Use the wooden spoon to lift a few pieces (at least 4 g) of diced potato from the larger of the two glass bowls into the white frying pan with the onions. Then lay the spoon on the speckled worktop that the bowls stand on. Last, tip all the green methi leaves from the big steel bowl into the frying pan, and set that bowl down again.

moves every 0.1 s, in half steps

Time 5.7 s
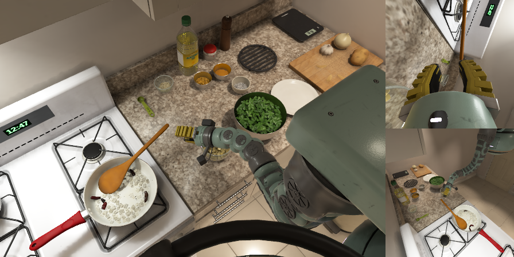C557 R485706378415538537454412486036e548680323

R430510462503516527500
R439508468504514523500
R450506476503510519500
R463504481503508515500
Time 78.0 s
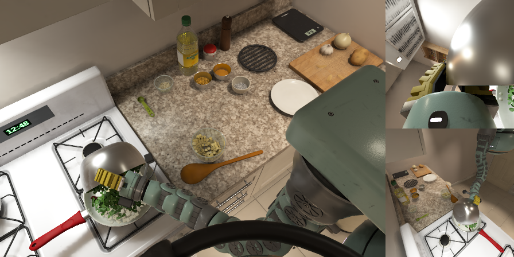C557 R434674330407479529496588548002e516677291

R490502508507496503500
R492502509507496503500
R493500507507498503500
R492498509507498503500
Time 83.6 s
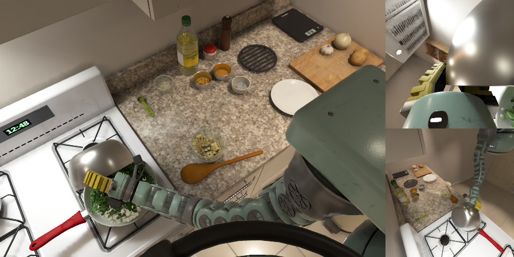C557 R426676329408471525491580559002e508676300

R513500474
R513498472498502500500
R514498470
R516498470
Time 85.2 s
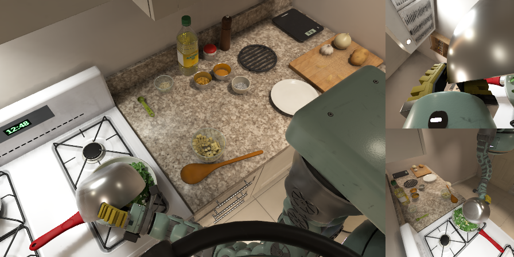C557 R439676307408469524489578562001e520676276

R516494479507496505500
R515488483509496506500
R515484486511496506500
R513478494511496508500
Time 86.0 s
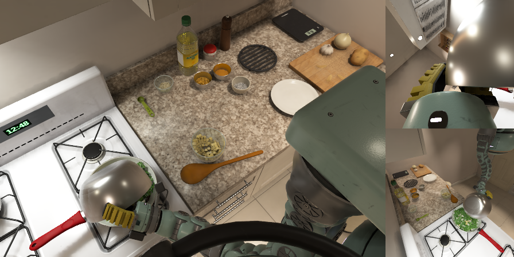C557 R444669306410460516481571568002e524677276

R491468539500502500500
R485474546496502497500
R484476554496504497500
R480480561495504495500
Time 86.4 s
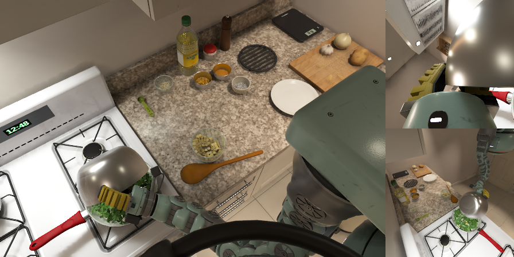C557 R441664316409462518483573566002e522677281

R478484561491504494500
R477486559491506494500
R479486555493506495500
R485492546495504495500
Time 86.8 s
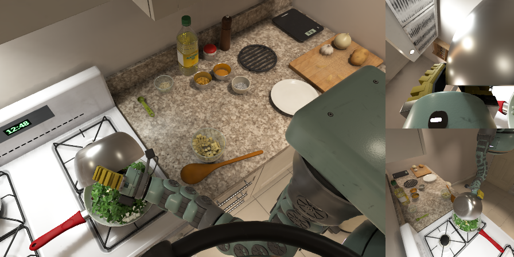C557 R436661327408467523488578562002e518677290

R489492535496502497500
R493496517496502497500
hold
hold
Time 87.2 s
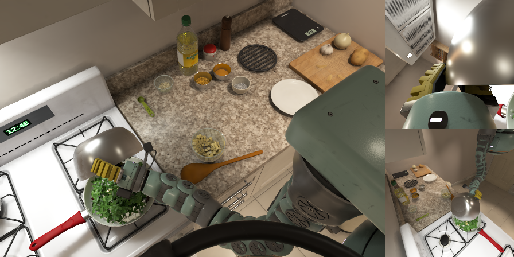C557 R435661330408470525490580560002e517677293

hold
R500498502
hold
hold
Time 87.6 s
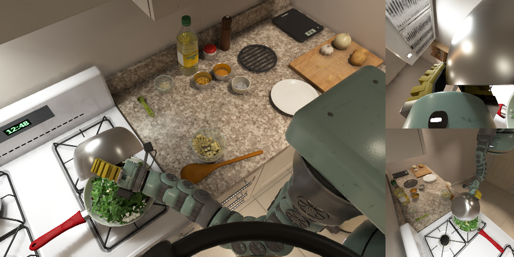C557 R435661331408469525490579560002e517677293

hold
hold
hold
hold
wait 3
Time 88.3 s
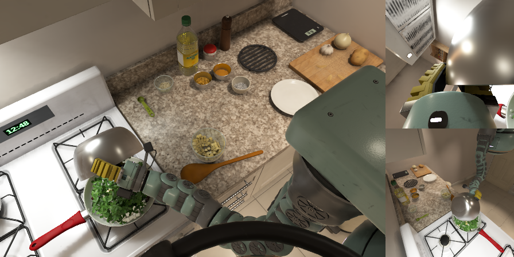C557 R435661331408469525490579560002e517677293

hold
hold
hold
hold
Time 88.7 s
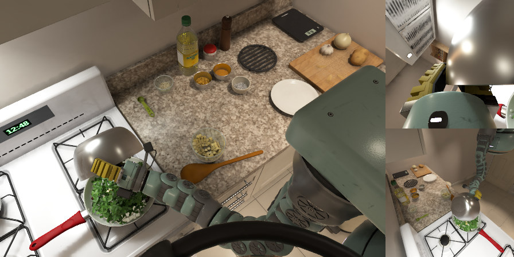C557 R435661331408469525490579560002e517677293

hold
R503494486500502498500
R505492472501504496500
R507488452497506493500
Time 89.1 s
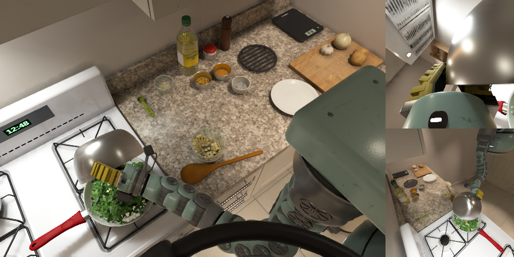C557 R436660327408472527493580560002e518676291

R509486443496508491500e521486445
R511486431496508491500e524482437
R513488431496508491500e524478435
R512498435494508491500e519472430
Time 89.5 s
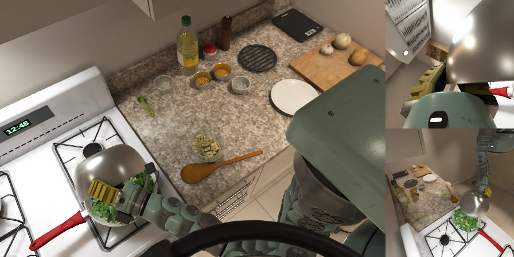C557 R439658314408480533501583556002e523673279

R511508443492508490500e512458425
R509520451491506492500e505452430
R507524461493504495500
R504528476497504495500
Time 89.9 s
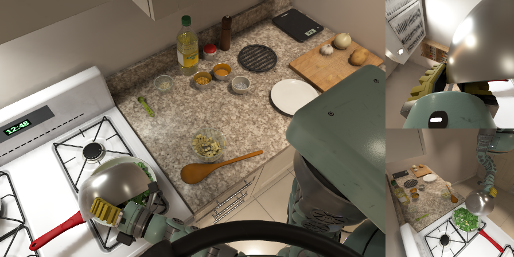C557 R441662304408487538508586550002e525665266

R500528488498502498500e498496487
R496530497498500498500e498512502
R495530503498500498500e499516508
R494522511e494514511
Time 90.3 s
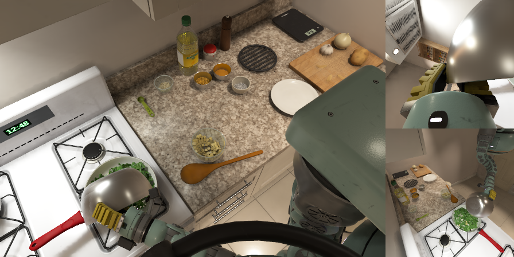C557 R440668304409489539510587548002e524665264

R491518515e491514515
R490512521e490514519
R487506524e490514521
R487502526e490514522
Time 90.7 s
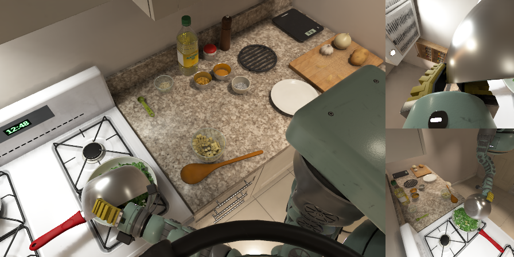C557 R438671308408489539510587548002e522668268

R487500526
R487500528
R489500528
R489500528
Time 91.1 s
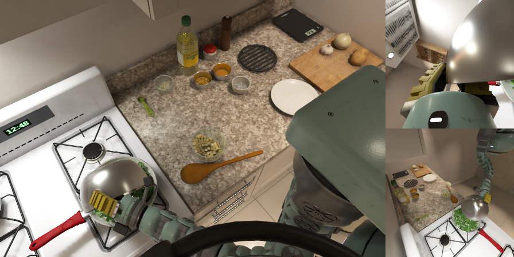C557 R435671313409489539510587548002e519670273

R489500526
R489500528
R489500528502500500500
R489500526504500501500
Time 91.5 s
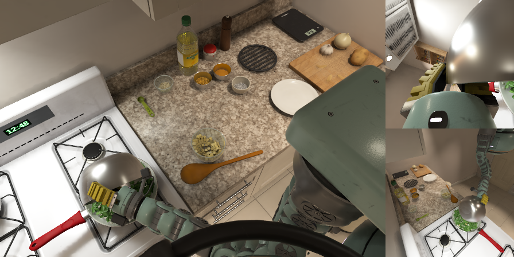C557 R433671319409489539510587548002e517672278

R491500527
R491500527504498501500
R489496526506498503500
R489496526507498503500
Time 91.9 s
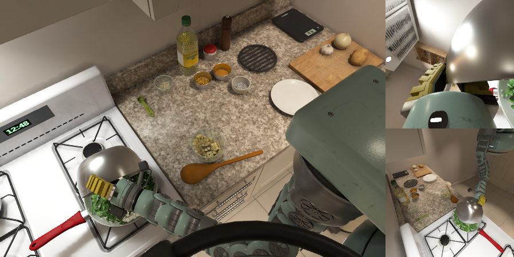C557 R431671324408487538508586550002e515674284

R493494527509496504500
R500490522511496506500
R505482517511494506500
R510474510511494506500
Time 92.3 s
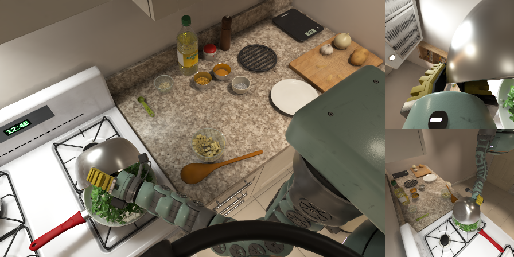C557 R431669328408482534504583556002e515676289

R517468509513494507500
R521466506511496508500
R521468506509498506500
R519474506507498505500
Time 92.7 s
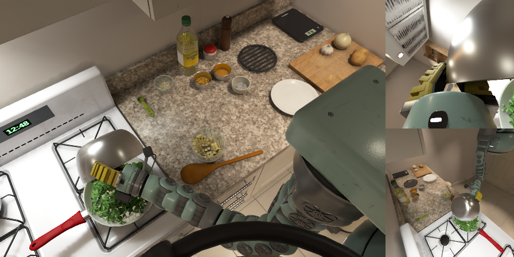C557 R435663330408476530499579561002e519678293

R515478507
R507490503
R502494502502500500500
hold
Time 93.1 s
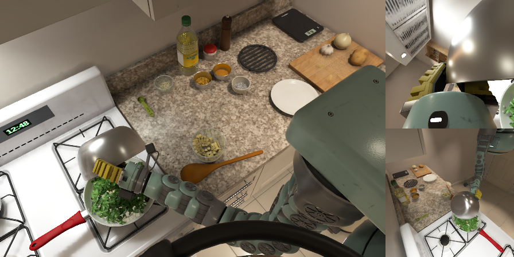C557 R437661330408475529498579562002e521678295

hold
R500498500
hold
hold
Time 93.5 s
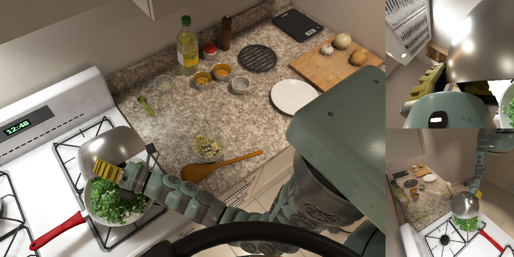C557 R437661330408475529498579562002e521678295

hold
hold
hold
hold
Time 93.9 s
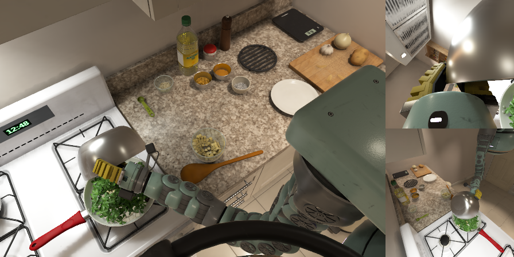C557 R437661330408475529498579562002e521678295

hold
hold
hold
hold
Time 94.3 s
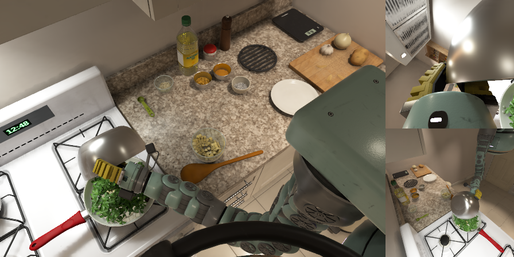C557 R437661330408475529498579562002e521678295

hold
hold
hold
hold
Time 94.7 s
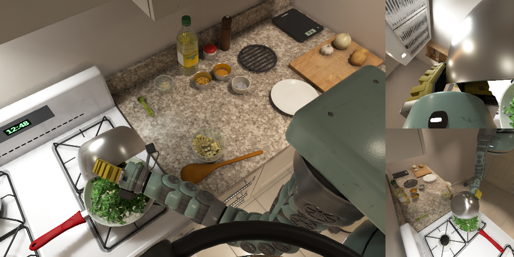C557 R437661330408475529498579562002e521678295

hold
hold
hold
hold
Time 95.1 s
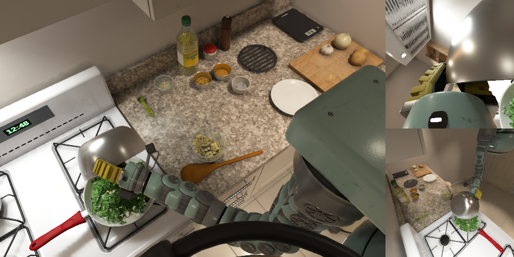C557 R437661330408475529498579562002e521678295

hold
hold
hold
hold
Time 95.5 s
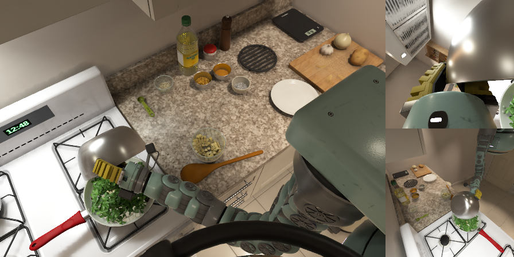C557 R437661330408475529498579562002e521678295

hold
hold
hold
hold
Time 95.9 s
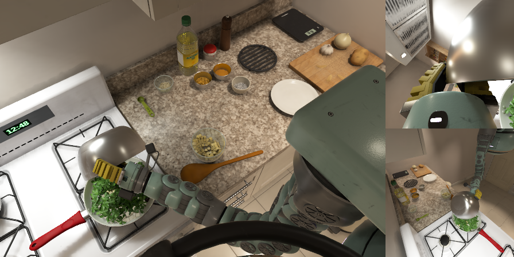C557 R437661330408475529498579562002e521678295

hold
hold
hold
hold
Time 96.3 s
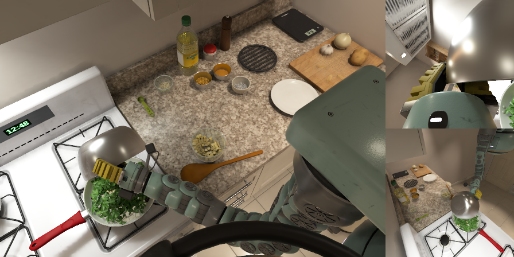C557 R437661330408475529498579562002e521678295

hold
hold
hold
hold
